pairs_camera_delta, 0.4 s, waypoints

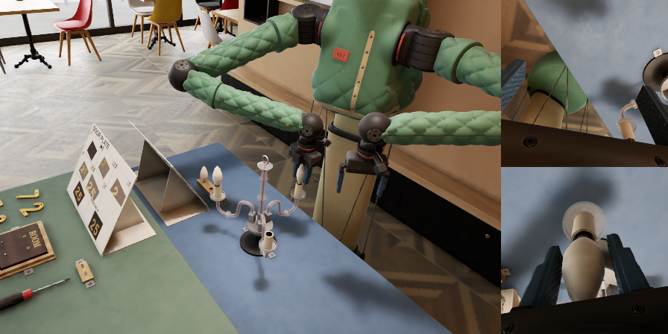R 183 37 1394, -8 84 54, 62 47 -63, 44. L 326 70 1150, -5 83 55, -99 -10 6, 110. Base. Camera 1028, 5 -83 -55

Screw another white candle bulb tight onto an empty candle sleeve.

R: position x=+0 y=+0 z=+0 rotation rx=+3.8 ry=-40.4 rz=-26.1 | L: position x=+0 y=+0 z=+0 rotation rx=+0.0 ry=-0.1 rz=-0.1 | base forward=+0 left=+0 turn_left=+0.0
